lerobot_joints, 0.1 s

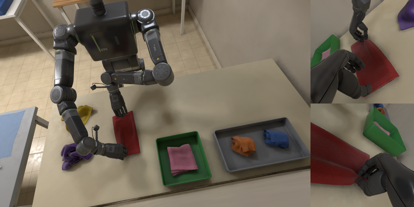R joints 65 13 -70 40 102 -60 -70, 588 -47 17, 1 6 -100, 15 99 7, 1, tips 17 44 120, 21 60 124, 4 60 124, -12 59 122, -28 61 109. L joints 77 10 -103 117 34 -101 114, 363 -31 88, 5 1 -100, -99 -9 -5, 45, tips 15 -17 124, 21 -77 126, 4 -77 125, -12 -78 122, -28 -80 109. Torso joints 325. Base. Camera 824 210 910, -50 -2 -87, 14 99 -10
{"right_j1.pos": 65.3, "right_j2.pos": 12.6, "right_j3.pos": -70.3, "right_j4.pos": 40.2, "right_j5.pos": 102.1, "right_j6.pos": -59.9, "right_j7.pos": -70.0, "right_grip.pos": 1, "right_thumb_x.pos": 17.3, "right_thumb_y.pos": 43.8, "right_thumb_z.pos": 120.2, "right_index_x.pos": 21.3, "right_index_y.pos": 60.1, "right_index_z.pos": 124.4, "right_middle_x.pos": 3.7, "right_middle_y.pos": 60.2, "right_middle_z.pos": 123.6, "right_ring_x.pos": -12.4, "right_ring_y.pos": 58.8, "right_ring_z.pos": 121.5, "right_little_x.pos": -27.5, "right_little_y.pos": 60.8, "right_little_z.pos": 109.0, "left_j1.pos": 76.6, "left_j2.pos": 10.1, "left_j3.pos": -102.7, "left_j4.pos": 117.1, "left_j5.pos": 33.9, "left_j6.pos": -100.7, "left_j7.pos": 113.7, "left_grip.pos": 47, "left_thumb_x.pos": 15.1, "left_thumb_y.pos": -16.6, "left_thumb_z.pos": 124.4, "left_index_x.pos": 20.8, "left_index_y.pos": -76.8, "left_index_z.pos": 125.7, "left_middle_x.pos": 4.2, "left_middle_y.pos": -77.0, "left_middle_z.pos": 125.5, "left_ring_x.pos": -12.5, "left_ring_y.pos": -77.8, "left_ring_z.pos": 122.0, "left_little_x.pos": -27.9, "left_little_y.pos": -80.0, "left_little_z.pos": 109.1, "t1.pos": 325.3, "forward.pos": 0.0, "left.pos": 0.0, "turn_left.pos": 0.0}

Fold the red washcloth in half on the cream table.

{"right_j1.pos": 65.1, "right_j2.pos": 12.2, "right_j3.pos": -70.2, "right_j4.pos": 39.5, "right_j5.pos": 102.1, "right_j6.pos": -59.7, "right_j7.pos": -70.4, "right_grip.pos": 0, "right_thumb_x.pos": 18.3, "right_thumb_y.pos": 62.8, "right_thumb_z.pos": 111.2, "right_index_x.pos": 20.0, "right_index_y.pos": 45.7, "right_index_z.pos": 119.1, "right_middle_x.pos": 4.7, "right_middle_y.pos": 53.2, "right_middle_z.pos": 121.6, "right_ring_x.pos": -12.4, "right_ring_y.pos": 55.8, "right_ring_z.pos": 121.6, "right_little_x.pos": -27.5, "right_little_y.pos": 57.8, "right_little_z.pos": 109.0, "left_j1.pos": 76.6, "left_j2.pos": 10.2, "left_j3.pos": -102.7, "left_j4.pos": 117.1, "left_j5.pos": 34.0, "left_j6.pos": -100.7, "left_j7.pos": 113.6, "left_grip.pos": 47, "left_thumb_x.pos": 15.1, "left_thumb_y.pos": -16.3, "left_thumb_z.pos": 124.4, "left_index_x.pos": 20.8, "left_index_y.pos": -77.0, "left_index_z.pos": 125.7, "left_middle_x.pos": 4.2, "left_middle_y.pos": -77.1, "left_middle_z.pos": 125.5, "left_ring_x.pos": -12.4, "left_ring_y.pos": -77.1, "left_ring_z.pos": 122.0, "left_little_x.pos": -27.9, "left_little_y.pos": -80.1, "left_little_z.pos": 109.1, "t1.pos": 325.1, "forward.pos": 0.0, "left.pos": 0.0, "turn_left.pos": 0.0}
